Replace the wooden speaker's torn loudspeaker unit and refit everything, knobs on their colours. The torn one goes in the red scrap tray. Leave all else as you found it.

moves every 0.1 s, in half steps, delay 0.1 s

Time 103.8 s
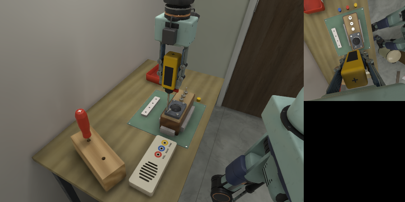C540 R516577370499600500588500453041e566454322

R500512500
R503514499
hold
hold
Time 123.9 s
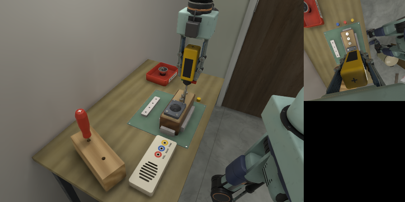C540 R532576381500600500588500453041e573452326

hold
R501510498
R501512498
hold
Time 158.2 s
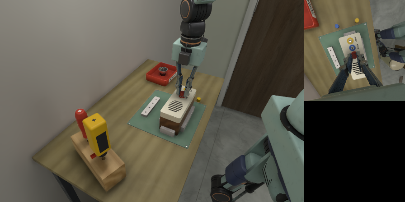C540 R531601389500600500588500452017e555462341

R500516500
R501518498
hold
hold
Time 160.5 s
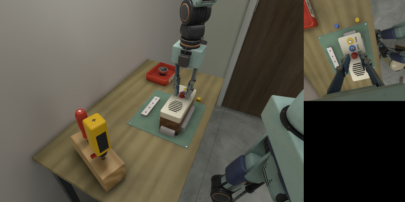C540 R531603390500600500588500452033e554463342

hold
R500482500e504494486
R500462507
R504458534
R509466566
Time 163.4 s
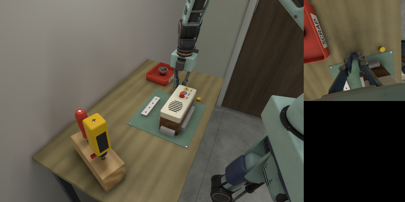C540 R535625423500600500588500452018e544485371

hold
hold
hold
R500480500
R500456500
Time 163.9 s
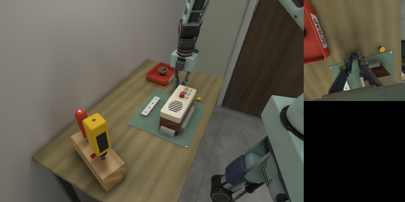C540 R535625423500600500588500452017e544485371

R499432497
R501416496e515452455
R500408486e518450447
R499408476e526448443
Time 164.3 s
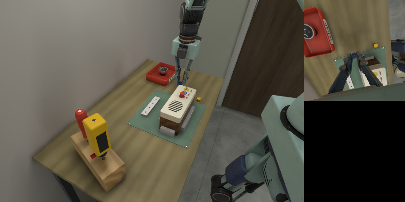C540 R535607421500600500588501452017e548474361

R499412461e532446437
R500426445e533450436
R498448427
R497472414
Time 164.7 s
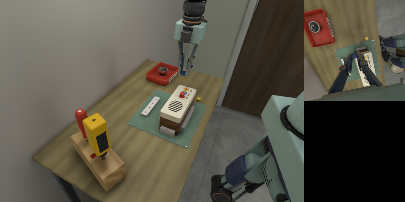C540 R535591412499600501588501452017e554465350

R498504420
R499532437
R497544465
R498540484
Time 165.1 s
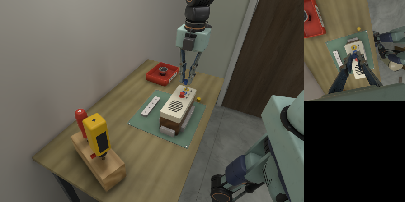C540 R534595396500600500588500452017e558460341

R501522496
R501508498
hold
hold
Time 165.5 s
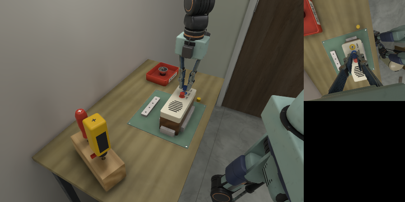C540 R535598395500600500588500452017e556461343

R499504502
R499510502
R499514502
R500512500
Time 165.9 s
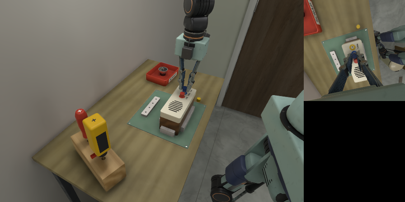C540 R534599395500600500588500452017e556462343

hold
R500506500
hold
hold
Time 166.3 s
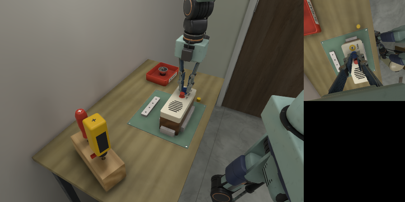C540 R534601395500600500588500452017e555463344

R500504500
R500510500
R500516500
R500518500
R500518500
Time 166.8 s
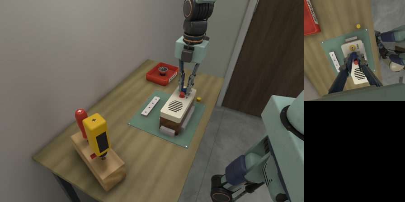C540 R534602395500600500588500452017e554463345

hold
hold
R500522500
R500526500
hold
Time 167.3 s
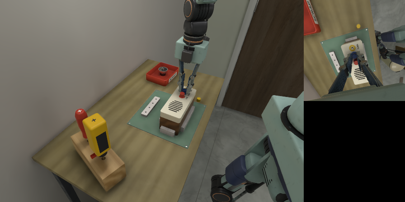C540 R534602395499600500588501452018e554464346

hold
hold
R500512500
R500506500e493502496
R500500500
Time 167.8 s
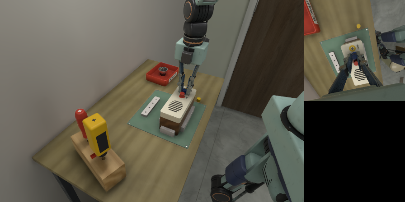C540 R534603395500600500588500452017e554464346

R500494500
hold
R500494500
hold
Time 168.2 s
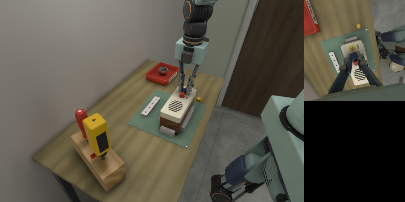C540 R534603395500600500588500452017e553464345

hold
R499500502
R499502502500500500516
R500502500
hold
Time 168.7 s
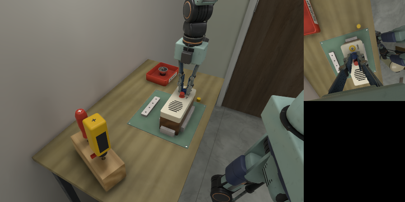C540 R534603395500600500588500452021e553464345

hold
hold
hold
R500482500
R503464502
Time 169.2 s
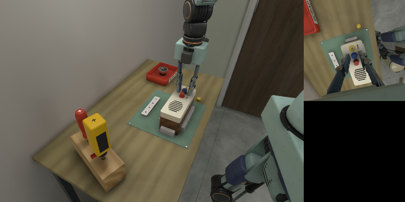C540 R534603395500600500588500452033e553464345

R521458516
R541464532
R560486547
R572512555
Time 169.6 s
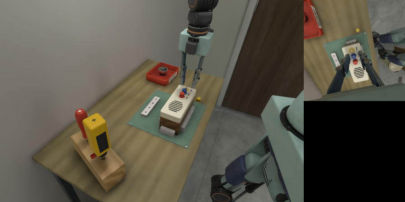C540 R539595399500600500588500452033e559460343

R570544551
R558568543e484536568
R537584527e477544571
R521588516e488544573
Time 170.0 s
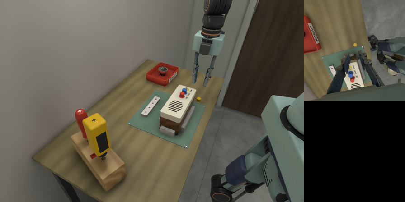C540 R553603410500600500588500452033e559465355

R512576508e501538563
R505550503e510524543
R501524498
R498508499
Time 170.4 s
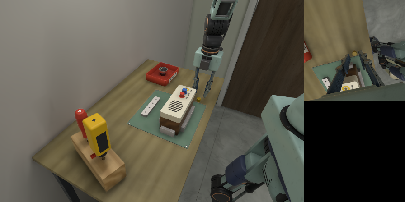C540 R557620412500600500588500453033e559473370

hold
hold
R500510500
R498522499
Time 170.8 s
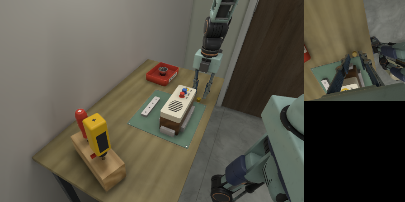C540 R556620412500600500588500452033e558474370

R498526499499500502500e509514523
R500522500e513512523
R502512501e507506514
Re502502504
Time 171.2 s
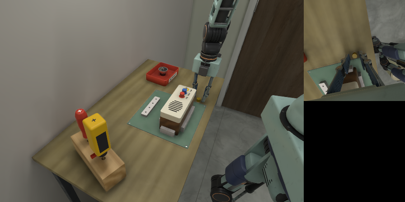C540 R556625412500600500588500452033e560476374

hold
R500500500500500500467
hold
hold
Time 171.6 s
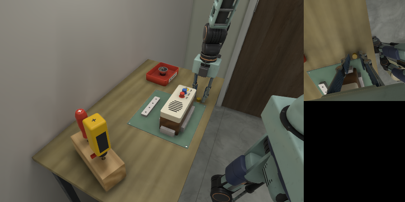C540 R556625412500600500588500452028e560477374

hold
hold
hold
hold
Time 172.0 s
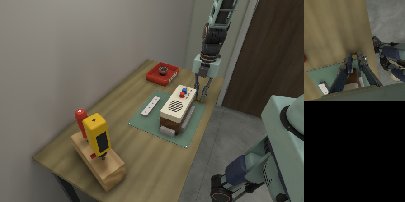C540 R556625412500600500588500452017e560477374

hold
R500480500
R498456499
R492430494
R485414490
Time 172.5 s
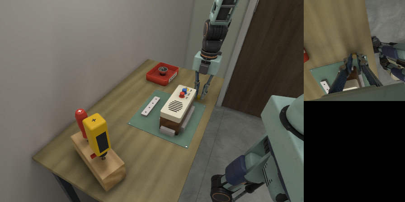C540 R556621412499600500588501452017e561473371

R474406485
R462412477
R449422471499500497500
R442434469
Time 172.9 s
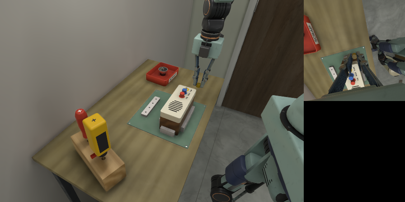C540 R550602408499600500588501452017e564463356

R445466471
R456498476
R474524485
R487534494
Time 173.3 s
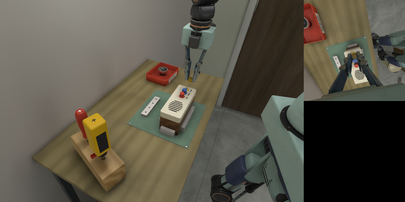C540 R539593402500600500588500452017e563460347

R497524498
hold
hold
hold
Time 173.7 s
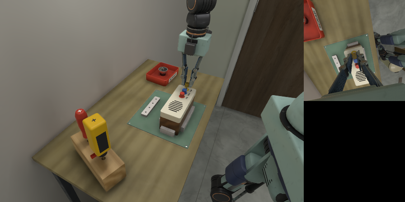C540 R538598401500600500588500452017e560462349

R499504502
R498510503
R499512502
R500510500e489504502
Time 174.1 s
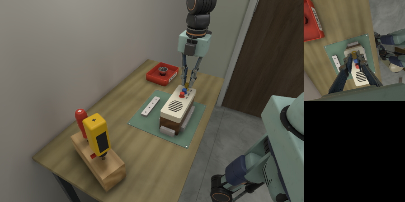C540 R537599401500600500588500452017e560462350

R500506500e491504499
hold
hold
hold
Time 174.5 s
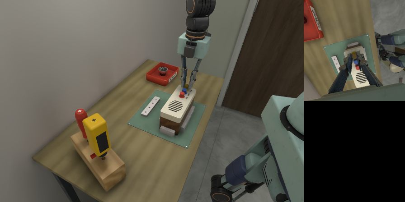C540 R537601401500600500588500452017e558463350

R500506500
R500512500
R500516500
R500516500
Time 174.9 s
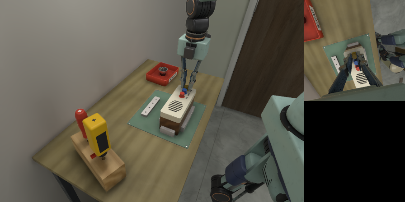C540 R537602401500600500588500452017e558463351

R500516500
hold
hold
R500520500
R500524500
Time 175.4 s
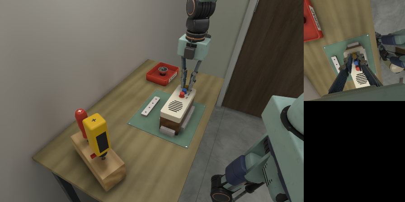C540 R537602401500600500588500452017e558464351

hold
hold
hold
R500512500
R500504500
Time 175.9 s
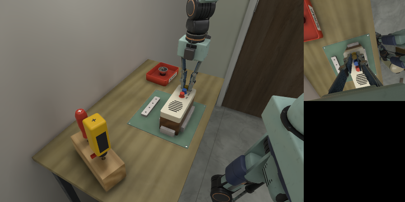C540 R537603401500600500588500452017e557464352

R500498500
R500494500
R500492500
hold
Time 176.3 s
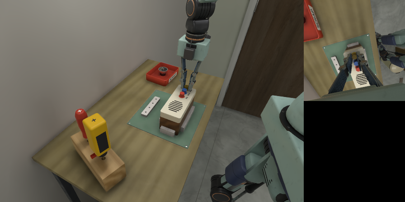C540 R537602401500600500588500452017e558464351

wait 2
R499500502
R500502500500500500516
R500502500
hold
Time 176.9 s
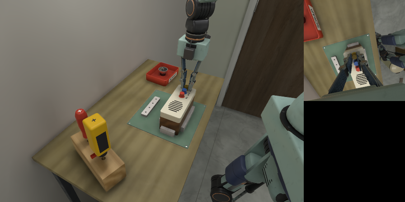C540 R537602402500600500588500452019e558464351

hold
hold
hold
R500484500
R501464498
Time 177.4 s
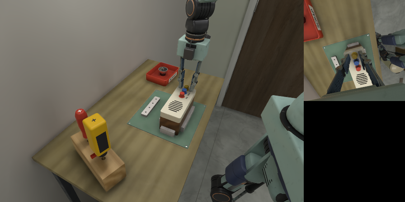C540 R537602401500600500588500452033e558464351

R504440493
R509424487500500500540
R514420478500500500540
R517424475500500500540
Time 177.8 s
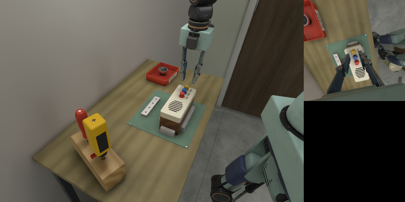C540 R539588399500600500588501452036e569456341

R513442480500500500540
R509462487498500499538
R503482492
hold
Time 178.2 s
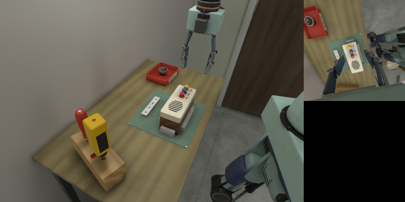C540 R541577395499600500588501453080e576453336

R500500500
hold
hold
hold
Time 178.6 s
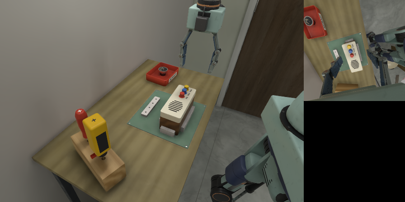C540 R541577395500600500588500453090e576453336

hold
hold
hold
hold
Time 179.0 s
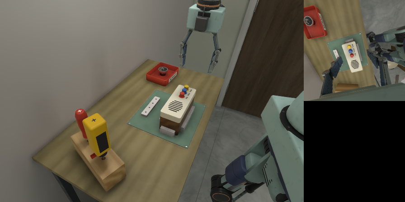C540 R541577395500600500588500453090e576453336

hold
hold
hold
hold
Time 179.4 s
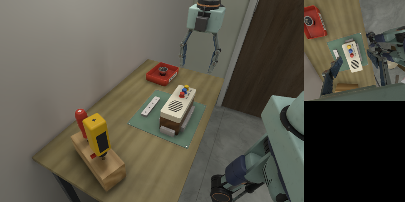C540 R541577395500600500588500453090e576453336

done
